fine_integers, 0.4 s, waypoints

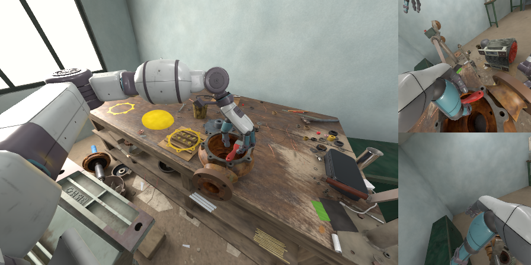R 671 -525 540, 81 -26 -52, -30 -95 0, 119, tips 21 -14 152, 30 130 154, 6 130 155. L 608 133 205, 0 1 -100, 3 100 1, 31, tips 22 -32 153, 30 -83 154, 6 -85 154. Base. Head 32 38. Camera 215 46 567, 67 42 -61, 53 -85 0
67070,-52539,53978,25848,-4030,14500,11900,2132,-1358,15191,2993,12960,15360,576,13028,15451,60799,13328,20456,443,31365,211,3110,2152,-3214,15270,2964,-8264,15424,577,-8464,15382,0,0,0,5642,6610

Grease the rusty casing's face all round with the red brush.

67067,-52521,53959,25846,-4029,14500,11900,2125,-1353,15192,2996,12954,15362,572,13023,15453,60861,13388,17939,575,31374,209,3235,2146,-3113,15309,2965,-8460,15474,575,-8485,15438,5,-6,-2,5635,6610
